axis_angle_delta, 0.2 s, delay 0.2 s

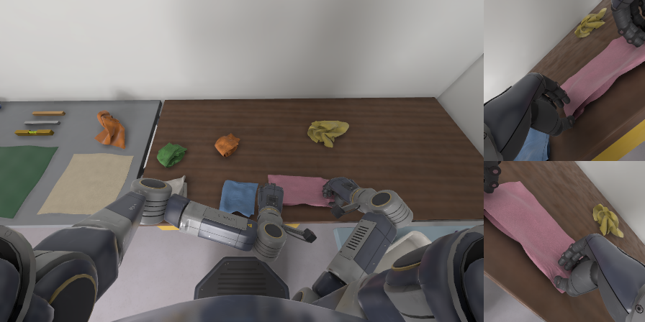R 362 -306 815, 0 0 -100, 98 21 0, 18, tips 15 29 125, 21 63 125, 4 62 125, -12 62 122, -28 64 109. L 354 -109 823, 30 -6 -95, -94 18 -30, 23, tips 15 -28 125, 21 -65 125, 4 -66 126, -12 -66 121, -28 -69 110. Base. Head 0 57. Camera 101 0 1470, 54 0 -84, 0 -100 0

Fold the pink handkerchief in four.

right position: 0.0 0.1 -0.3; rotation: 0.39 0.92 0.08 0.3; gripper: 0.2; thumb: 0.0 0.8 0.0; index: 0.0 -0.9 0.0; middle: 0.0 -0.8 0.0; ring: 0.0 -0.8 0.0; little: 0.0 -1.0 0.0
left position: 0.0 0.0 0.0; rotation: 0.29 0.05 -0.96 0.1; thumb: 0.0 0.0 0.0; middle: 0.0 0.0 0.0; ring: 0.0 0.0 0.0; little: 0.0 0.0 0.0
base: 0.0 0.0 0.0
